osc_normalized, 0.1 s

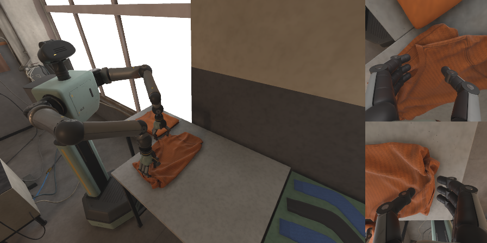R 574 -208 106, 0 1 -100, -45 -89 -1, 46, tips 0 -32 145, 23 31 146, 0 31 146, -23 31 147. L 550 110 92, 1 0 -100, 92 40 1, 65, tips 0 42 145, 23 -41 147, 0 -41 147, -23 -41 147. Base. Camera 901 -808 924, -16 79 -59, 98 17 -4

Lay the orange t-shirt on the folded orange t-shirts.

[0.013, 0.002, -0.001, 0.000, 0.000, 0.000, 0.25, 0.000, 0.000, 0.000, 0.000, 0.000, 0.000, 0.000, 0.009, 0.000, 0.000, 0.000, 0.000, -0.004, -0.013, -0.001, 0.000, 0.000, 0.014, -0.04, 0.000, 0.007, 0.000, 0.000, 0.000, 0.000, 0.000, 0.000, 0.000, 0.000, 0.000, 0.000, 0.000, 0.000, 0.000]
